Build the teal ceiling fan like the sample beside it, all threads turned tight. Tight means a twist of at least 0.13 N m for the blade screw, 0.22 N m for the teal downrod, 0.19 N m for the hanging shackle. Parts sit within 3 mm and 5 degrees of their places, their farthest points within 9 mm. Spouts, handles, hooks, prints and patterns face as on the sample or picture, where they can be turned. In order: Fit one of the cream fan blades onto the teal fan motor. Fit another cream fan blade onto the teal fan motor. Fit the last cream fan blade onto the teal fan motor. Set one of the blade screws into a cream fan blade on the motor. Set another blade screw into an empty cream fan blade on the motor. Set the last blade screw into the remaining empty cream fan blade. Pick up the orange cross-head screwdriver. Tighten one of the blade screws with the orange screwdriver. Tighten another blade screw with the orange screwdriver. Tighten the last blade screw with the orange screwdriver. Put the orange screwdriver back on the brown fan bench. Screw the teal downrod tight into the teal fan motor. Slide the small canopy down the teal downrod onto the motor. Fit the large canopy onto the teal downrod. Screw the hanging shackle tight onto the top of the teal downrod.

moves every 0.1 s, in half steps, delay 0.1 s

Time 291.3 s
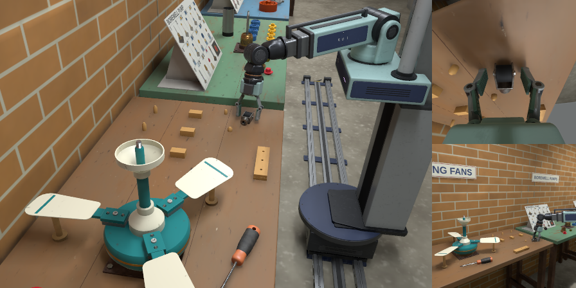C533 R533680574493598482592500462063e560621593

hold
R500500500500500500460
R500500500500500500460
R500500500500500500460
hold
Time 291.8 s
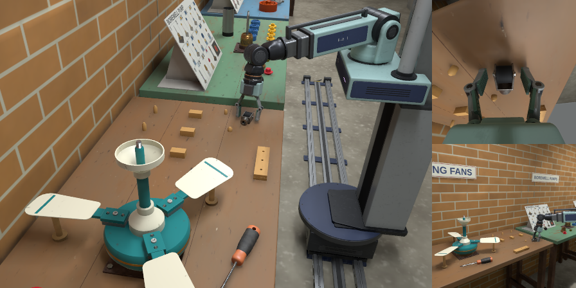C533 R533680574493598482592500462059e560621593

R500500500500500500460
R500500500500500500490
R500500500500500500490
R500500500500500500490
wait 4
R500488500
R500474500
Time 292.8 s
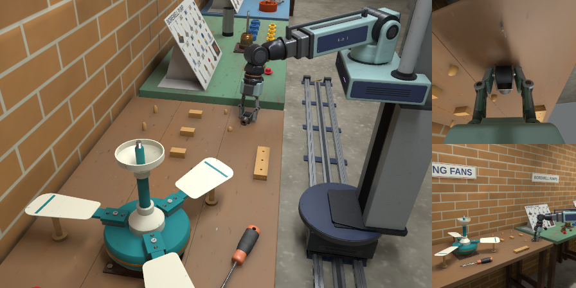C533 R533680574493598482592500462039e560621593

R500450500499504496500
R500432500497510492500
R500418498496518483500
R501410496493526475500
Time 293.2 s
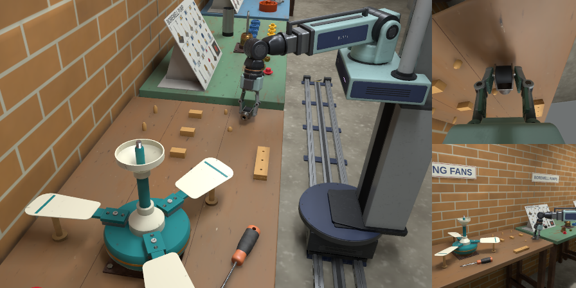C533 R533673574494598482592498460039e559616593

R499406494492530471500
R497406494490534468500
R495406491490534466500
R496406487490534466500
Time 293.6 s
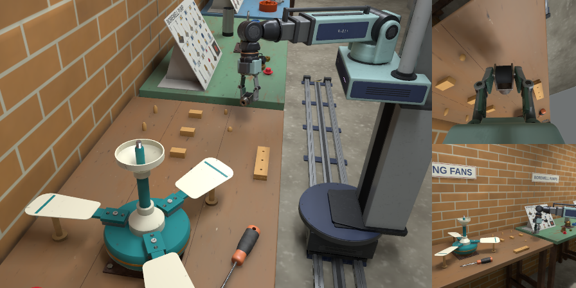C533 R533658573506597478582482446039e553603594

R494408485490534466500
R492408481490534466500
R491408479490536466500
R487410474490536466500
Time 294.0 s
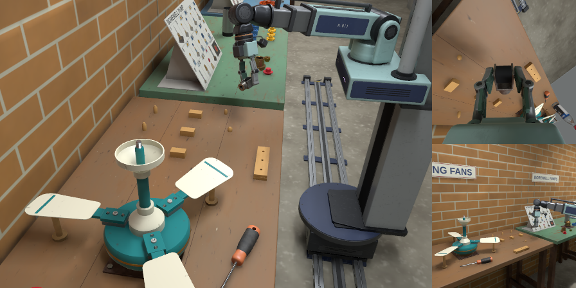C533 R532642571520593469564464432039e544592596

R486412470490534466500
R482414465490534468500
R477418459490534468500
R474422454490534466500
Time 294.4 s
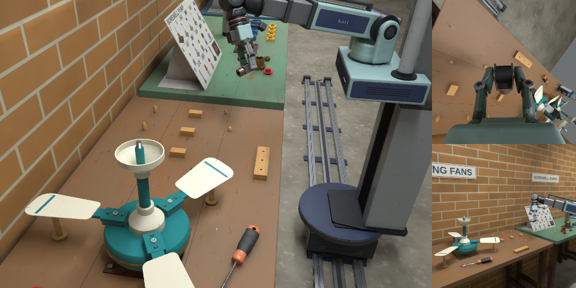C533 R529626566530586459541450423039e536582596

R471428446490534466500
R468434439490536466500
R464442433490536466500
R461450428490536466500
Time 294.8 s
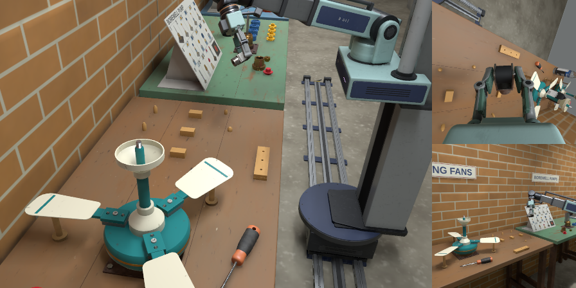C533 R524614557536578448514441421039e527576593

R457462426490534468500
R455470424490534468500
R454476421490536468500
R452480419490536466500
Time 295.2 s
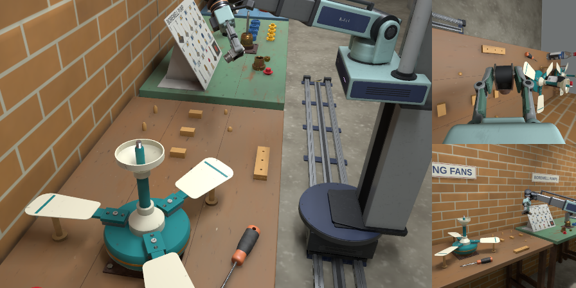C533 R517606545538567437486437424039e519574588

R452486417490536466500
R452490417490536468500
R452494419490536468500
R452494419490536468500
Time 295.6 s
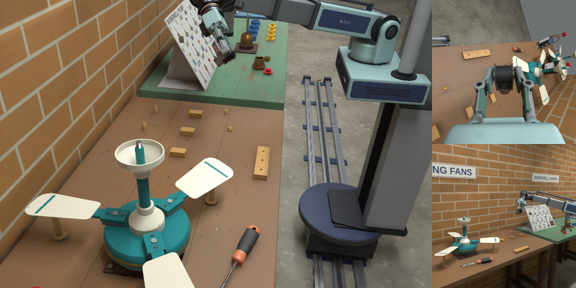C533 R509604530536556425458438433039e512577581

R452494417490534468500
R452496417490534468500
R450496419490536466500
R452494419490536466500
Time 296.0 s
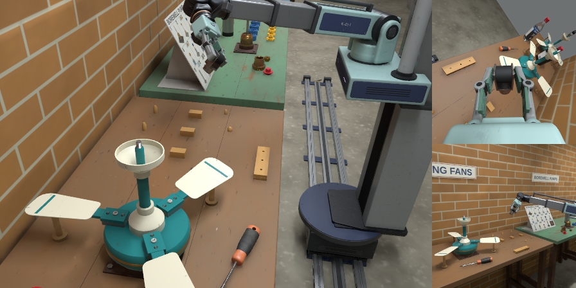C533 R501603516529545416434445448039e507581573

R452490419490536468500
R452488419490536468500
R452484419490536468500
R452482421490536468500
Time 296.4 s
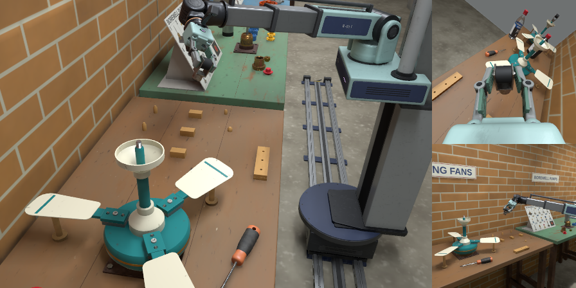C533 R493602502518536408416458467039e505585564

R452476423490536468500
R453472423490534468500
R453468423490534466500
R455464426490534466500
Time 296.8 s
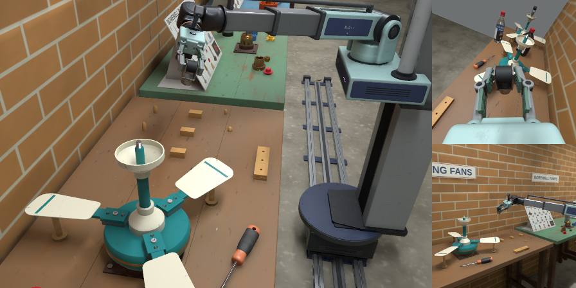C533 R484598489505528404404474487039e504585554

R457460430492534469500
R460458436491532473500
R468462449493526479500
R477470463496518485500
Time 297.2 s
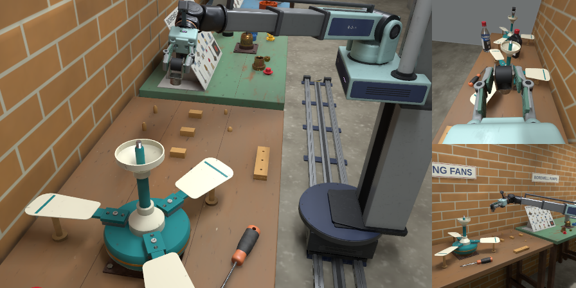C533 R477592476491524403401493508039e503582543

R489482478497510492500
hold
hold
hold
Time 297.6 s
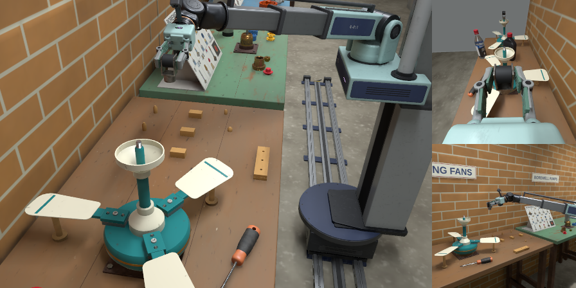C533 R474588471484523404401500516039e504579538

B500501500
B500508500
B501519500
B501532500
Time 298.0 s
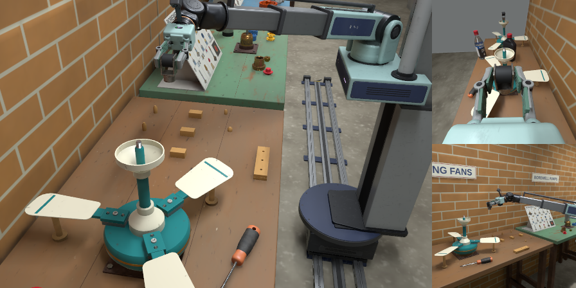C533 R473588470484522404401500516039e504579537

B501544499
B502554499
B502560499
B502562500
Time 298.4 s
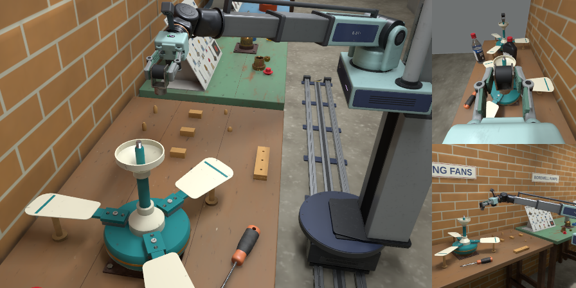C533 R470588450484523404401500516039e501579520

B502561500
B502558499
B502552499
B501542499
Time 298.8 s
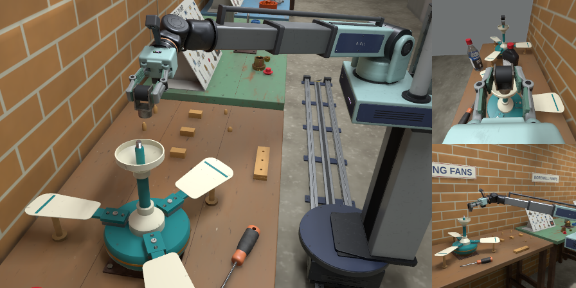C533 R465588424484523404401500516039e496579494

B501530500
B501517500
hold
hold
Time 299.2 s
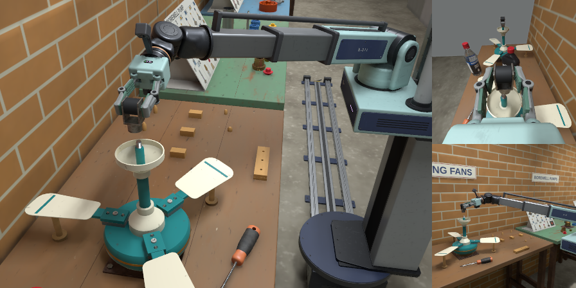C533 R463588412484523404401500516039e494579480

hold
hold
hold
hold
